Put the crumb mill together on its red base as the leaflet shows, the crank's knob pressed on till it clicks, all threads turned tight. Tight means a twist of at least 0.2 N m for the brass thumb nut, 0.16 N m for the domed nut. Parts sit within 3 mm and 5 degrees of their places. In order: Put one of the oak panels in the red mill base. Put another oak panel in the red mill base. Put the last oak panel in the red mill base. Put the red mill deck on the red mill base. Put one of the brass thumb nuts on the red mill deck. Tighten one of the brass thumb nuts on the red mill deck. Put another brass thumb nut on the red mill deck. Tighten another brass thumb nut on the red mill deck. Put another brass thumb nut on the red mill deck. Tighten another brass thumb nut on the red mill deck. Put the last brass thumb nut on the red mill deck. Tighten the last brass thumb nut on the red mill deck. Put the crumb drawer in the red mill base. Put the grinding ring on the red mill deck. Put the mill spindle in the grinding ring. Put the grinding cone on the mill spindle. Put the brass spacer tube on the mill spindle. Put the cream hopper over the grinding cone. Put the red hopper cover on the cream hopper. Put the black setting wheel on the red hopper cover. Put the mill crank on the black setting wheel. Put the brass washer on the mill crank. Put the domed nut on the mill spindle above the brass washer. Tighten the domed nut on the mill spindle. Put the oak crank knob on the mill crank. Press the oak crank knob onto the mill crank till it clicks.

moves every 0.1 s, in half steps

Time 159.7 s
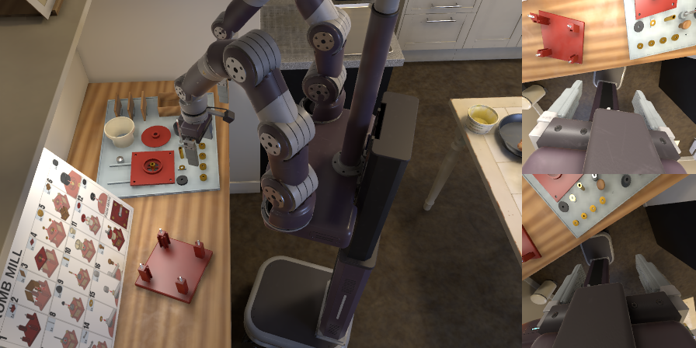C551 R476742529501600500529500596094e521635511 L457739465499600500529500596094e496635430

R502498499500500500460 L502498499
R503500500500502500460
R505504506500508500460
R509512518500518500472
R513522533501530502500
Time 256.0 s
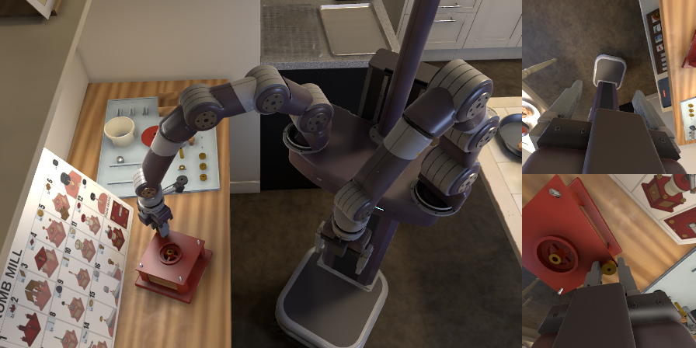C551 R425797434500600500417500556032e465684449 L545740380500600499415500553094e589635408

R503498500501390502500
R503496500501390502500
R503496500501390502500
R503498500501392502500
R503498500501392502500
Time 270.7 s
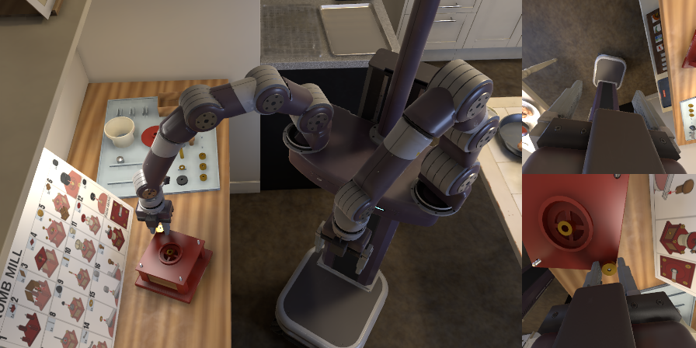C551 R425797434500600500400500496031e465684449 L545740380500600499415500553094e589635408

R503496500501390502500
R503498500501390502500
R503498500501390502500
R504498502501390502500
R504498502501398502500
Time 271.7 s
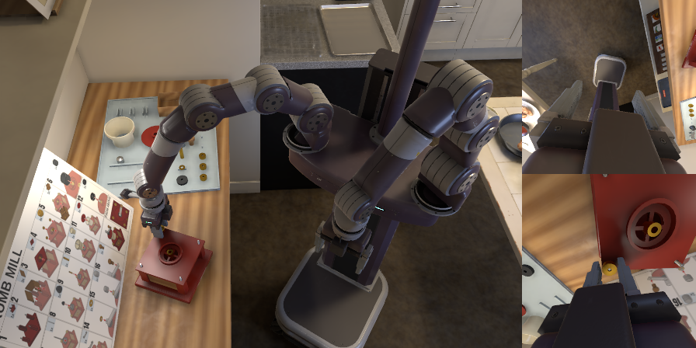C551 R425797434499600500481500402031e465684449 L545740380500600499415500553094e589635408

hold
R503498500500500500495
hold
R503498500500500500495
hold
R503498500500508500500
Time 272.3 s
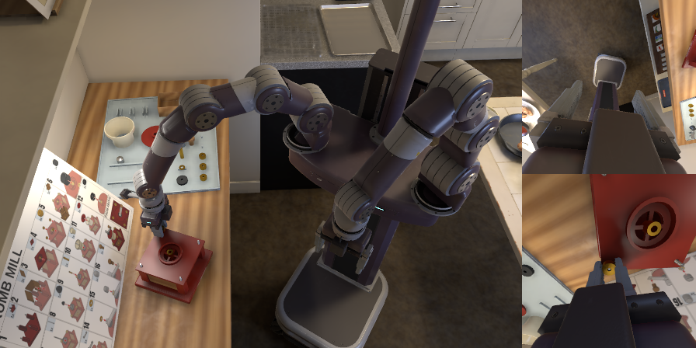C551 R425797434500600500481500402024e465684449 L545740380500600499415500553094e589635408

R503498500500546500500
R503498500500586500500
R503498500498602501500
R503498500498606501500
R503498500497606500500
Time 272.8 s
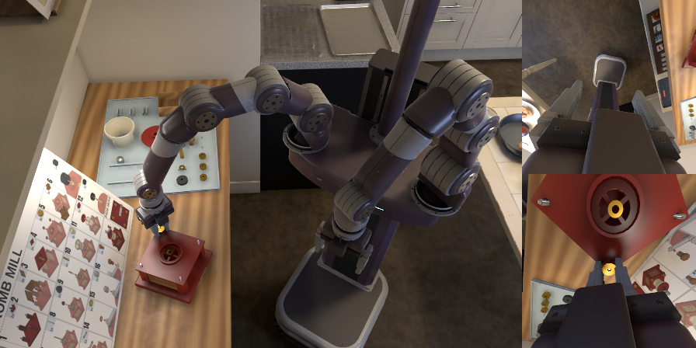C551 R425797434499600501419500442024e465684449 L545740380500600499415500553094e589635408

R503498500497606500500
R503498500497606500500
R502498499499606498500
R502498499499606498500
R500498500498606501500
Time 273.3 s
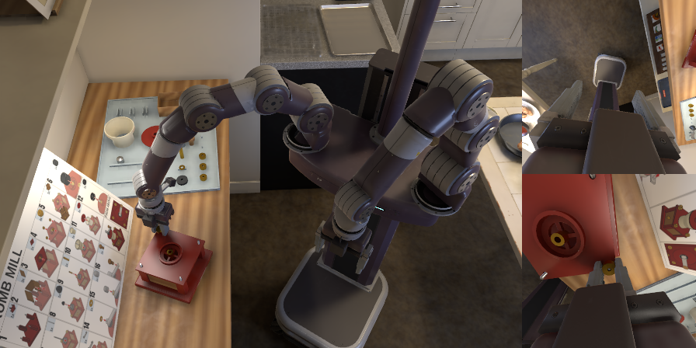C551 R425797434500600501408500539024e465684449 L545740380500600499415500553094e589635408

R500498500498606501500
R500498500497608500500
R500498500497606500500
R500498500498606501500
R501498502498606501500
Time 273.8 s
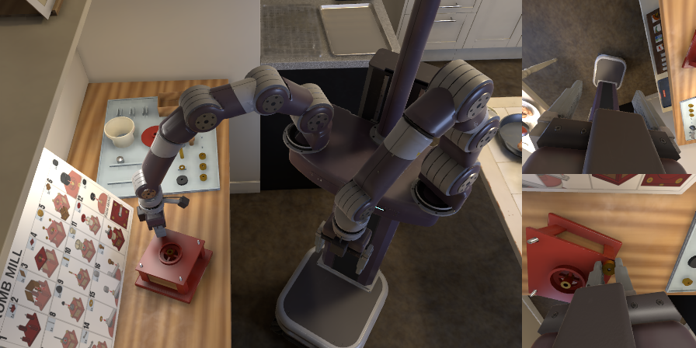C551 R425797434501600501485499599023e465685449 L545740380500600499415500553094e589635408

R501496502498608501500
R501498502497606500500
R501498502497606500500
R501498502498608501500
R503498500498608501495
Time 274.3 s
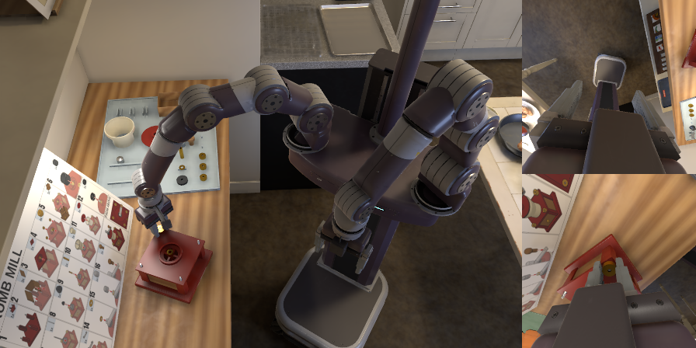C551 R425797435501600500577500564026e465684449 L545740380500600499415500553094e589635408

R504496499500606500500
R503496500500608500500
R503498500498608501500
R503498500498600501500
R503498500498560501500
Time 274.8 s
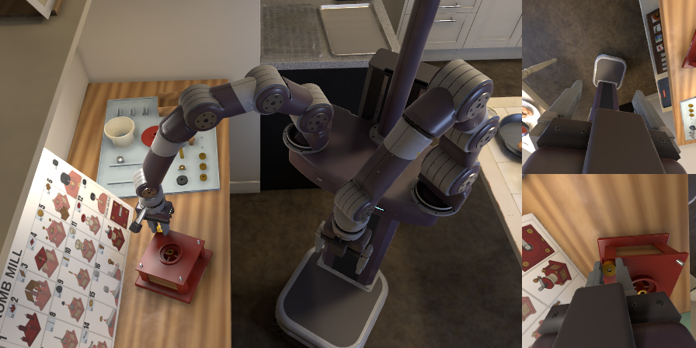C551 R425797434500600500598500479025e465684449 L545740380500600499415500553094e589635408

R503498500498522501505
hold
R501498502500502500505
hold
hold
R503498500500540500500
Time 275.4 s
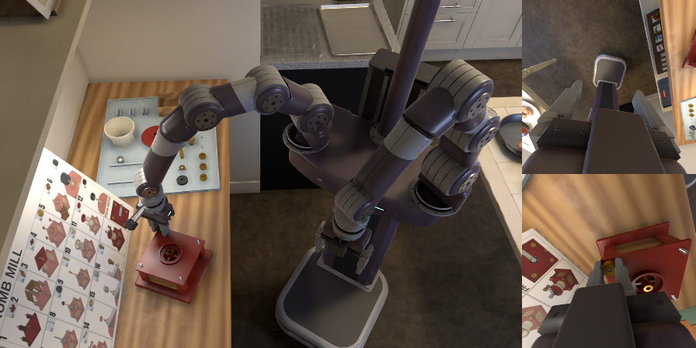C551 R425797434500600499591500458024e465684449 L545740380500600499415500553094e589635408

R503498500500572500500
R503498500500552500505
R503498500500518500500
hold
hold
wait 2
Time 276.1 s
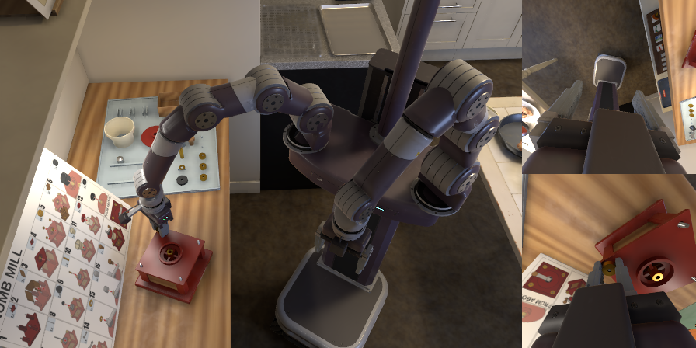C551 R425797434500600499573500432025e465684449 L545740380500600499415500553094e589635408

R501498502500500500515
hold
hold
R503496500
R503494500
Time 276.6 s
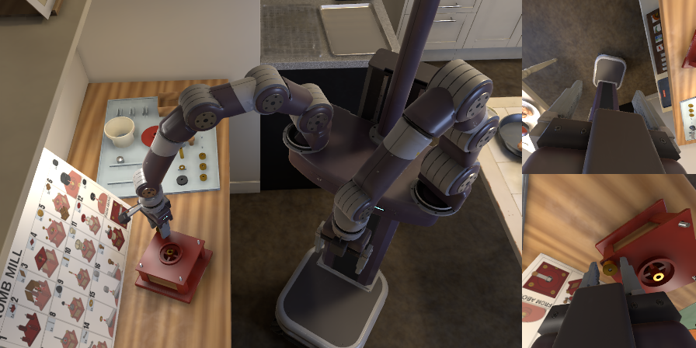C551 R425797434500600499573500432040e465684449 L545740380500600499415500553094e589635408

R503488500
R504476505
R506464511500496500500
R510464535500486500500
R511476570501474502500
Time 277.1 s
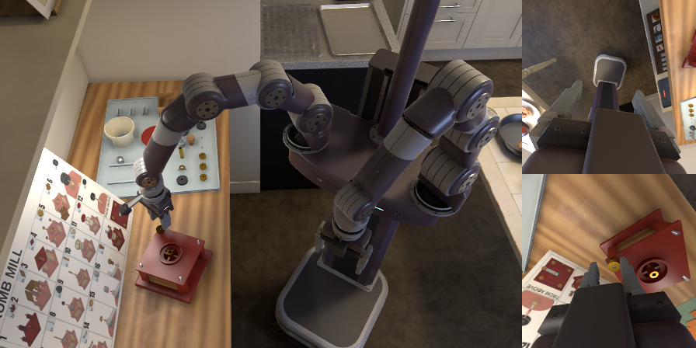C551 R426790440499600499578500438040e467678452 L545740379500600500415500553094e589635408

R512494597501466502500
R513510611502462499500
R509520617502460499500
R511524618503460500500
R511526618503462500500
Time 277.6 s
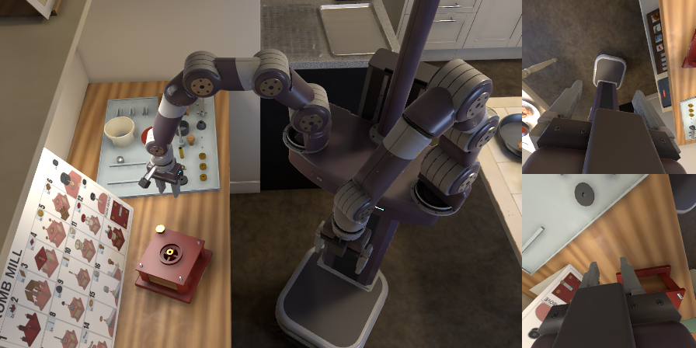C551 R429795471500600499596500470040e465677470 L545740380500600500415500553094e589635408

R514526616503462500500
R517526616503460500500
R521526618503462500500
R527524616503462500500
R535526614503462500500
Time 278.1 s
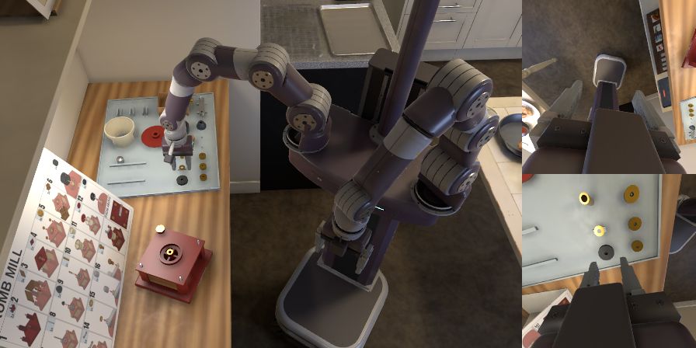C551 R434802502500600499600500507040e465682491 L545740380500600500415500553094e589635408

R541524605503464500500
R548524597503466500500
R547520583503472500500
R542516564502478499500
R532512544502484499500
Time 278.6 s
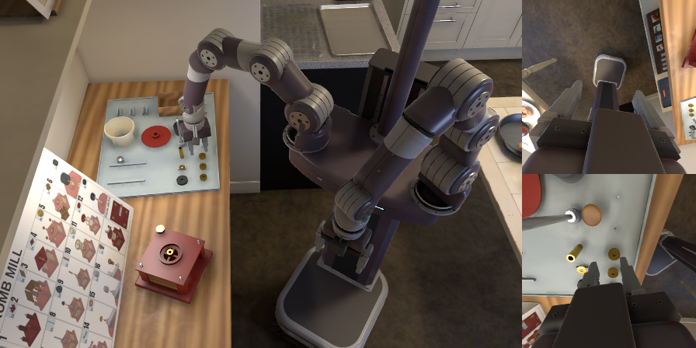C551 R446808524500600499594500534040e471687508 L546739380500600499415500553094e589635408

R520506525503492500500
R509502511501496502500
hold
hold
hold
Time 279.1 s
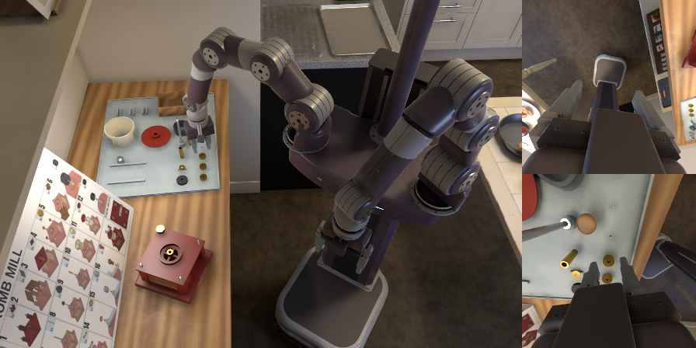C551 R447809527500600500593501537040e473688511 L545740380500600499415500553094e589635408

hold
hold
hold
R500498497
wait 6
R502504499
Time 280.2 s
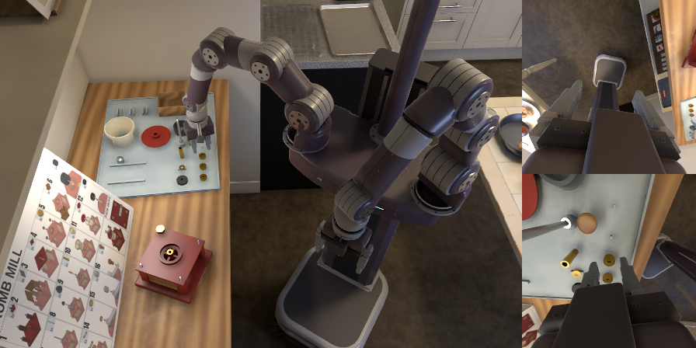C551 R447809527500600500593501537040e472688511 L546740380500600499415500553094e589635408

R503510498
R502520493502500499500
R503530490
R502532493
R502526499
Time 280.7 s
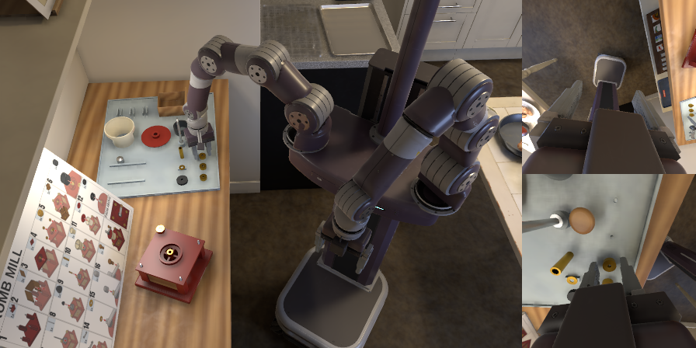C551 R447816525500600500593500537040e471694511 L545740380500600499415500553094e589635408

R504518499
R503508500
R502500499
R502498499
hold
hold
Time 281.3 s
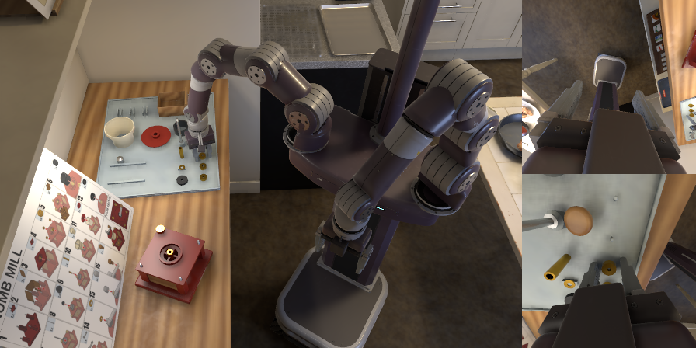C551 R447819525500600500593500537040e470696511 L546740380500600499415500553094e589635408

R502498499500500500495
hold
R503498500500500500495
hold
R502498499500500500495
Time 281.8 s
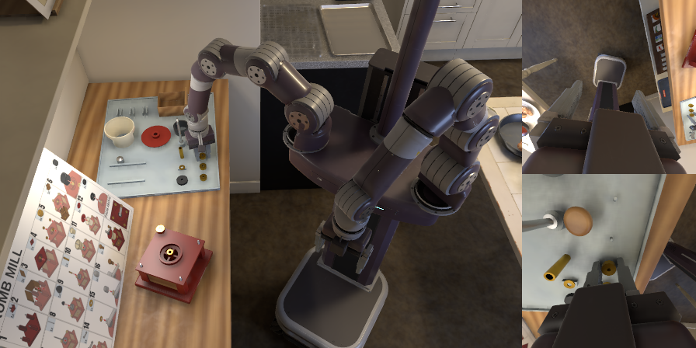C551 R447819525500600500593500537025e470696511 L546740380500600499415500553094e589635408

hold
R502498499500500500495
hold
hold
R500492500
R502486499500500500495
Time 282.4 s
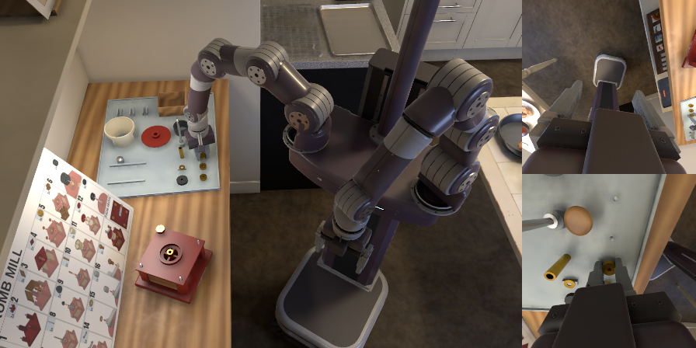C551 R447818525501600500593499537024e470696511 L545740380500600499415500553094e589635408

R502472496500496500500
R499460493500490500500
R492462473500468500500
R486470453500442500500
R479476440500426500500
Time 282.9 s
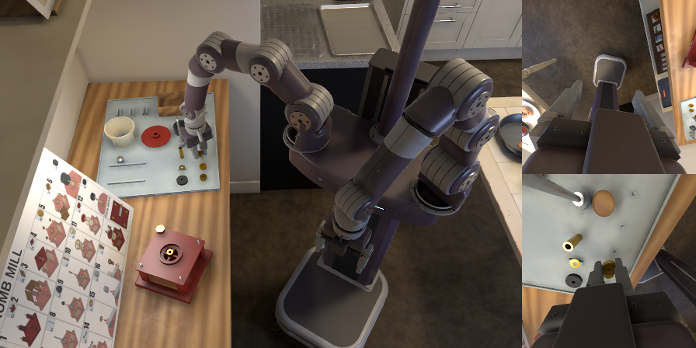C551 R445810519500600501581500559023e470688506 L546739380500600499415500553094e589635408

R476480433499418498500
R478480429499414498500
R480482429500412500500
R483482429500410500500
R489482430500412500500
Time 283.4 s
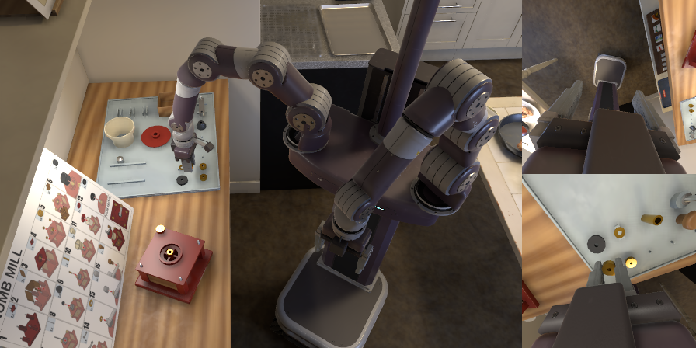C551 R439805500500600501510499599023e466683492 L545740380500600499415500553094e589635408

R490482429498412501500
R493482429497412500500
R497482431499412498500
R500484432500410500500
R504482431500410500500
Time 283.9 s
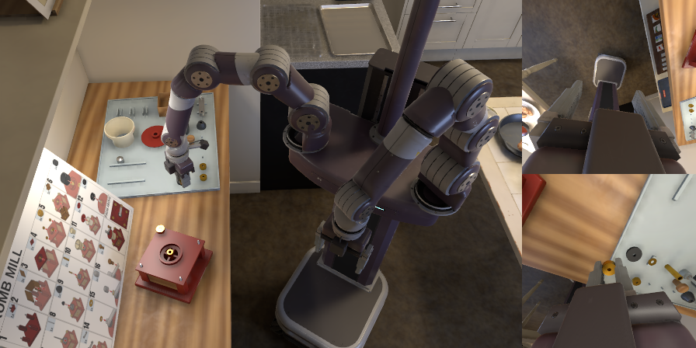C551 R437801481500600501431500572023e465679478 L545740380500600499415500553094e589635408

R507482431500412500500
R510482431499412498500
R513482432499410498500
R516482432500412500500
R519482432498412501500
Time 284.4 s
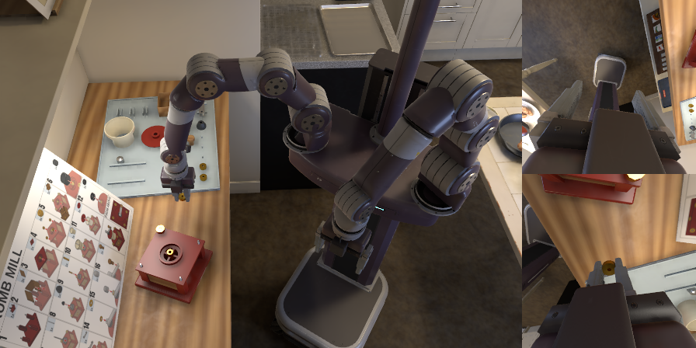C551 R439796462500600501400500495023e468675465 L545740380500600499415500553094e589635408

R523482434497410500500
R525482435499412498500
R528482435500410500500
R531482435500410500500
R534482436499410498500
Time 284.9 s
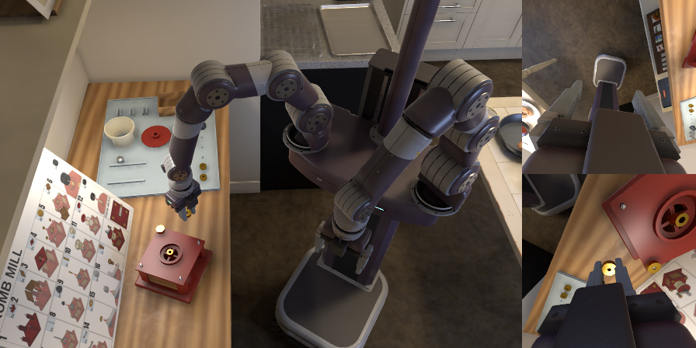C551 R445792445500600501433501426023e473671453 L545740380500600499415500553094e589635408

R537482436499412498500
R540486441498416501500
R541494448500424500500
R533504457499438498500
R523510467499452498500
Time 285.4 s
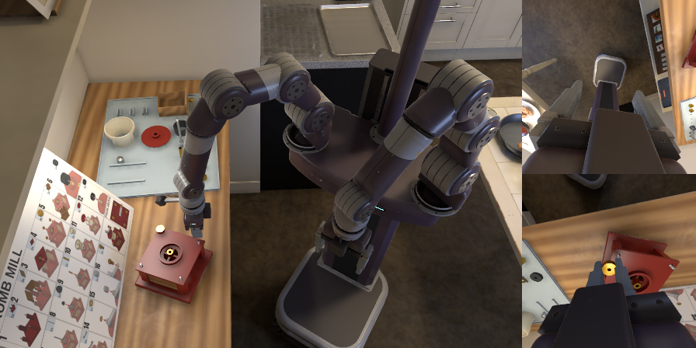C551 R455790428500600501511501401023e480669442 L546740380500600499415500553094e589635408

R514508479499468498500
R507504489498484501500
R504500495498494501500
hold
hold
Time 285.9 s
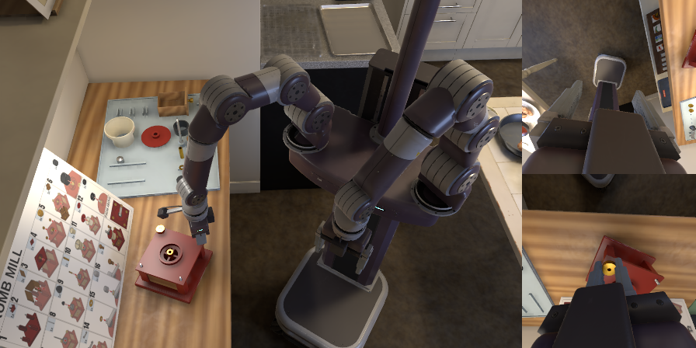C551 R456791425500600500527500404023e480670440 L545740380500600499415500553094e589635408

hold
hold
hold
R502496503
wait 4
R503498500
hold
hold
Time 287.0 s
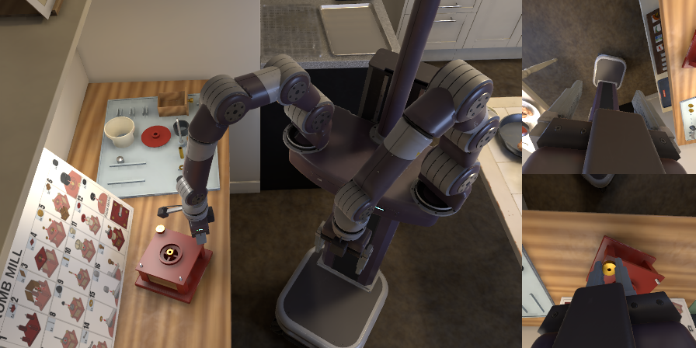C551 R456791425500600500527500404023e480670440 L545740380500600499415500553094e589635408

R501500502
R500502500
R496504498
R493506498
R496504498
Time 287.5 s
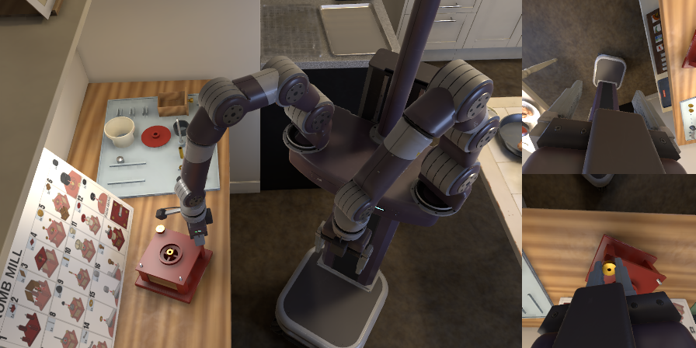C551 R455793425500600500527500404023e479671440 L545740380500600499415500553094e589635408

R499502498
R500500500
R503502500
R503506500
R503510500
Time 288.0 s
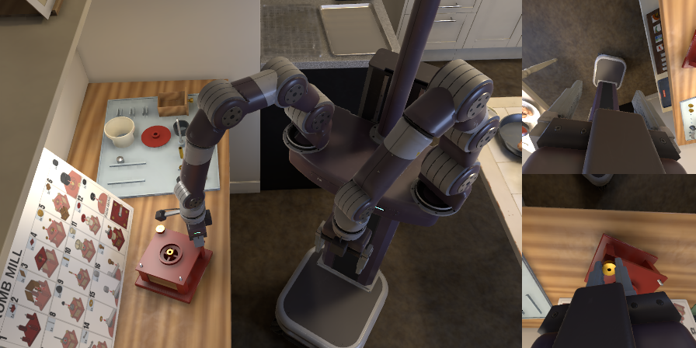C551 R455795424500600500527500404023e479673439 L545740380500600499415500553094e589635408

R503512500
R503510500
R504506502
R504508502
hold
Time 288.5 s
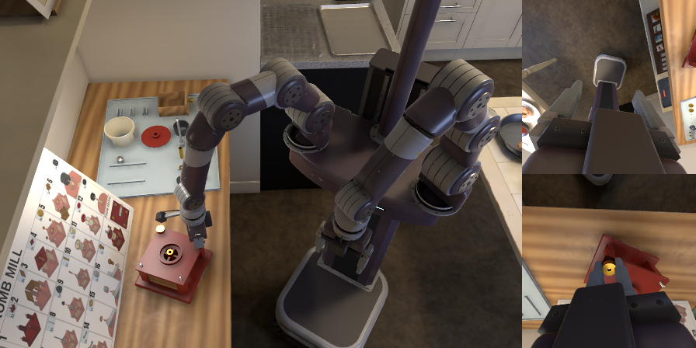C551 R454796424500600500527500404024e478674439 L546740380500600499415500553094e589635408

hold
R504508502500548500500
R506508501499596498500
R503508500499614498500
R503508500499616498500
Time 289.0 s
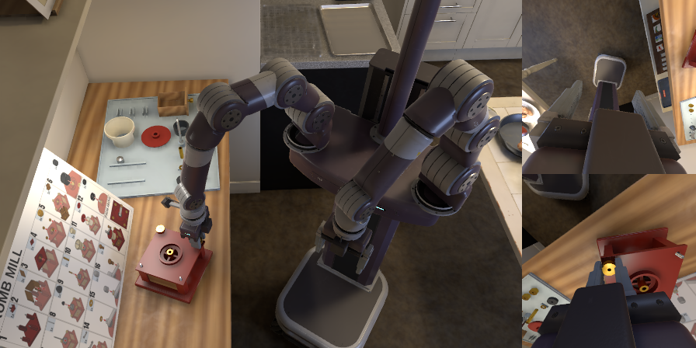C551 R454796424500600500460500408024e478674439 L546740380500600499415500553094e589635408

R503508500499616498500
R503508500499616498500
R503508500499616498500
R503508500499616498500
R503508500499616498500
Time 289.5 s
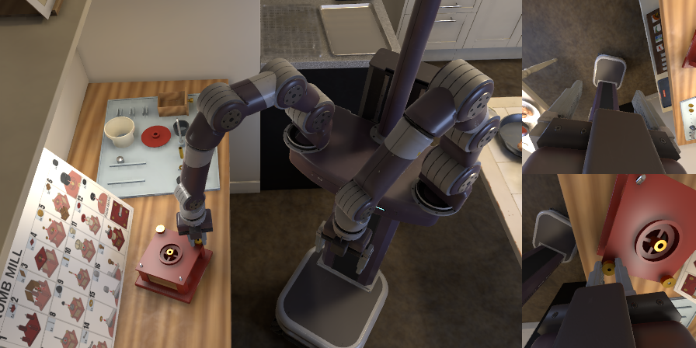C551 R454796424500600500400500495024e478675439 L546740380500600499415500553094e589635408

R503508500499616498500
R504508502499616498500
R504508502497616500500
R504508502499616498500
R504508502499616498500
